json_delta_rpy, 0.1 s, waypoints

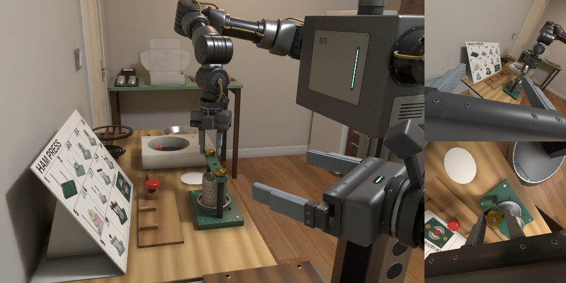R 433 -124 1000, 1 0 -100, -85 53 0, 37. L 497 419 1178, 45 -89 -7, -89 -45 9, 110. Camera 716 763 1364, -29 -89 -34, -95 30 2

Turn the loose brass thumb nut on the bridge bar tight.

{"right": {"position": {"x": 0.4, "y": -0.3, "z": 0.1}}, "left": {"position": {"x": -0.5, "y": 0.0, "z": 0.3}}}
